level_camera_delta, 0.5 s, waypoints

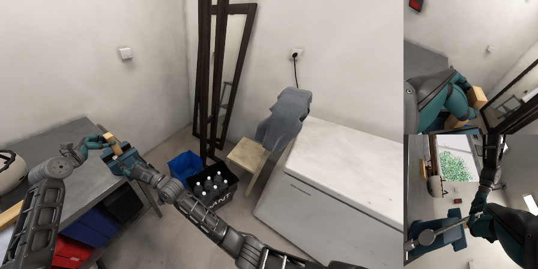R -299 519 377, -50 31 81, -74 -63 -22, 0, tips 33 78 95, 32 116 118, 5 40 64, -10 37 59. L -417 422 438, 57 43 70, 77 0 -63, 34, tips 15 -21 124, 21 -70 125, 4 -71 125, -12 -72 121. Base. Camera 1560, 0 66 75, 100 0 0

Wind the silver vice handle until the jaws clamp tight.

R571498591500500501500t500501500i495497502m500500501r500500500 L499500501500500500486t502471491i500518495m500509498r500504499 B500500500
